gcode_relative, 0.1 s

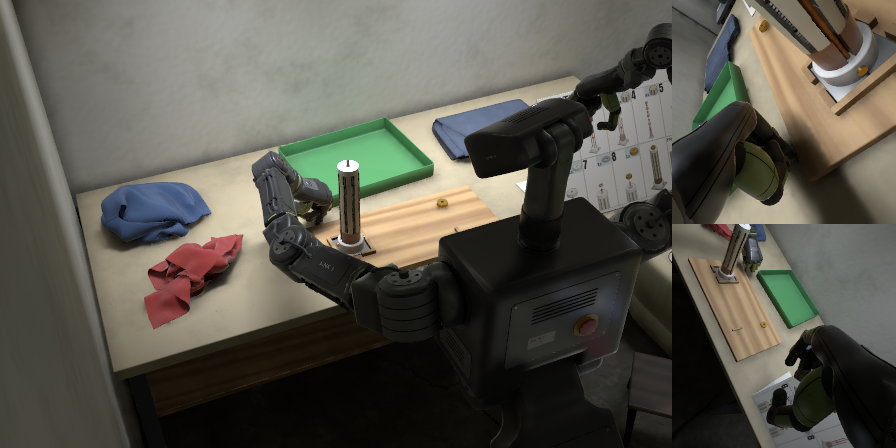R 319 -316 330, 0 0 -100, 83 56 0, 18, tips 17 23 107, 17 70 108, 7 43 74, -10 40 66, -22 39 59. L 648 165 14, 20 -1 -98, 2 100 0, 0, tips 21 -44 80, 17 -47 124, 6 -43 74, -10 -40 66, -22 -39 60. Base. Camera -787 631 1180, 74 -27 -62, -37 -93 -4

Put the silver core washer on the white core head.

T2 G91 G1 X0.2 Y7.0 Z0.0
